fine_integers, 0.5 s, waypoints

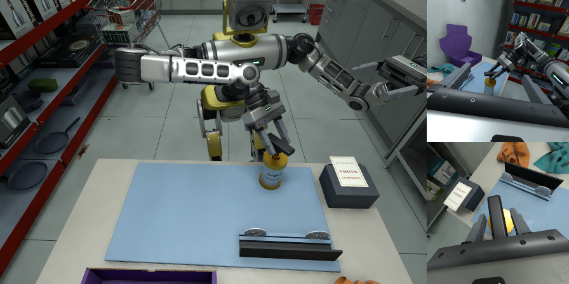R 456 -17 178, 61 32 -73, 46 -89 -1, 51. L 437 207 331, 6 -100 -7, -100 -6 -2, 110. Base. Camera 873 -278 660, -69 13 -71, 20 98 -2
45584,-1727,17811,-26832,-6439,-10653,5117,43675,20715,33087,12942,-12498,12356,11000,0,0,0

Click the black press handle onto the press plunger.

44564,-2310,19448,-26846,-6426,-10606,5117,43644,20723,33123,12943,-12499,12361,11000,-29,-7,-2
